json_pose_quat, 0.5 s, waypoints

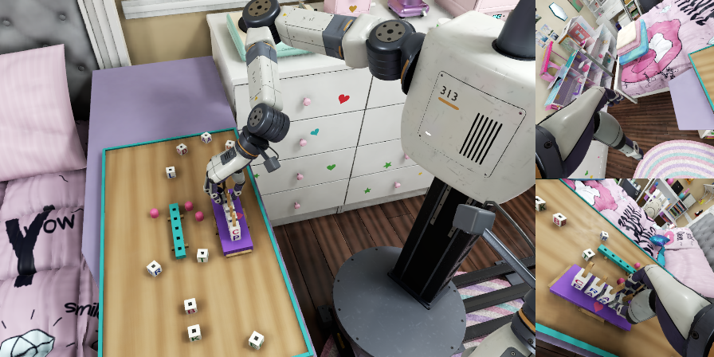R 443 -342 820, 2 -1 -100, 91 -41 2, 18, tips 15 29 124, 22 61 126, 4 62 125, -13 56 122, -28 58 109. L 575 244 1093, 0 0 -100, -100 0 0, 96, tips 15 12 123, 21 -106 124, 4 -106 125, -13 -107 122, -28 -104 102. Base. Camera 779 212 1546, -45 -53 -72, -77 64 1
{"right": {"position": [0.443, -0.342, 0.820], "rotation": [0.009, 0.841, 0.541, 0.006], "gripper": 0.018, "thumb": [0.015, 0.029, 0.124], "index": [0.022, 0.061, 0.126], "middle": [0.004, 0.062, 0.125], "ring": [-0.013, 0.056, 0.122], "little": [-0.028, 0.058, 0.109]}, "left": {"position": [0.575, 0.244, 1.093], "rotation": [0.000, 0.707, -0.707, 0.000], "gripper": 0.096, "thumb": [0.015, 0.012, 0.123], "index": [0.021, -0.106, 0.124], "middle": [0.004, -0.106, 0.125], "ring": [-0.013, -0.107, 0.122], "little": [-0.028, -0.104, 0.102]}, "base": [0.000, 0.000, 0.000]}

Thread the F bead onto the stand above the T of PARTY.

{"right": {"position": [0.443, -0.342, 0.818], "gripper": 0.023, "thumb": [0.015, 0.025, 0.124], "index": [0.022, 0.065, 0.125], "middle": [0.004, 0.066, 0.125], "ring": [-0.013, 0.060, 0.122], "little": [-0.028, 0.062, 0.109]}}
